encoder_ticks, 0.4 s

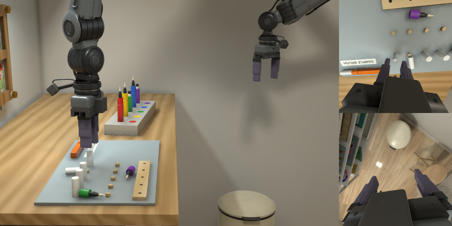R joints -58 12 -4 122 -8 -63 29, 80 -250 139, 0 0 -100, -17 -99 0, 94. L joints 17 78 -96 81 -11 -3 -63, 118 586 78, 0 0 -100, -42 91 0, 29. Torso joints 697. Base. Camera -761 1309 437, 63 -74 -25, -76 -65 0
1393,2185,2008,3439,1956,1326,2380,94,2241,2941,954,2974,1922,2016,1330,29,697,0,0,2048

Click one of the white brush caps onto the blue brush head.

1393,2186,2008,3439,1956,1326,2380,94,2260,2881,907,2901,1946,2034,1345,29,697,0,0,2048
